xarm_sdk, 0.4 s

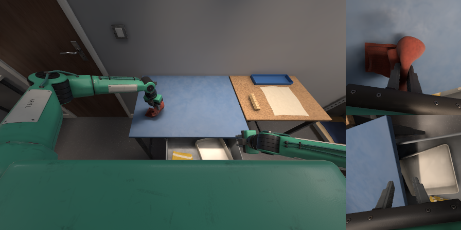R 359 -381 265, 39 1 -92, -92 -1 -39, 39. L 597 109 257, -5 -15 -99, -34 -93 16, 14. Base. Head 0 57. Camera 124 -2 907, 54 0 -84, 0 -100 0
right.set_servo_cartesian([358.9, -380.7, 264.7, -157.0, 0.2, -89.3])
right.set_gripper_position(298)
left.set_servo_cartesian([597.0, 108.7, 256.6, 170.9, -0.3, -20.1])
left.set_gripper_position(108)
base.move(0.0, 0.0, 0.0)
head.move(0.1, 57.2)

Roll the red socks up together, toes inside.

right.set_servo_cartesian([359.0, -380.8, 264.3, -157.0, 0.2, -89.3])
left.set_servo_cartesian([597.8, 153.2, 249.5, 142.0, -0.5, -6.7])
left.set_gripper_position(55)
base.move(-0.1, -0.1, 0.0)
